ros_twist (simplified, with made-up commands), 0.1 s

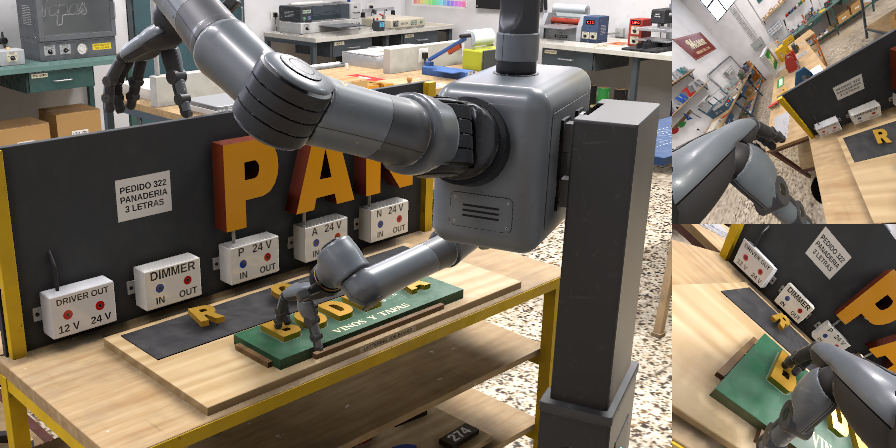R 446 -15 60, 6 -11 -99, 93 -35 10, 93, tips 17 -8 123, 29 102 125, 6 102 123, -13 40 66. L 525 276 544, 1 0 -100, -100 0 -1, 96, tips 17 13 122, 29 -106 123, 6 -107 125, -18 -107 121. Camera -373 1340 793, 46 -84 -31, -88 -48 -1

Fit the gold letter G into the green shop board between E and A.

right_twist: {linear: {x: -0.013, y: -0.005, z: 0.001}, angular: {x: 0.10, y: 0.04, z: -0.01}}
right_gripper: {position: 0.092}
right_thumb: {thumb_x: 0.000, thumb_y: 0.000, thumb_z: 0.000}
right_index: {index_x: 0.000, index_y: 0.000, index_z: 0.000}
right_middle: {middle_x: 0.000, middle_y: -0.008, middle_z: 0.010}
right_ring: {ring_x: 0.000, ring_y: 0.000, ring_z: 0.000}
left_twist: {linear: {x: 0.000, y: -0.001, z: 0.000}, angular: {x: 0.00, y: 0.00, z: 0.00}}
left_gripper: {position: 0.096}
left_thumb: {thumb_x: 0.000, thumb_y: 0.000, thumb_z: 0.000}
left_index: {index_x: 0.000, index_y: 0.000, index_z: 0.000}
left_middle: {middle_x: 0.000, middle_y: 0.000, middle_z: 0.000}
left_ring: {ring_x: 0.000, ring_y: 0.000, ring_z: 0.000}
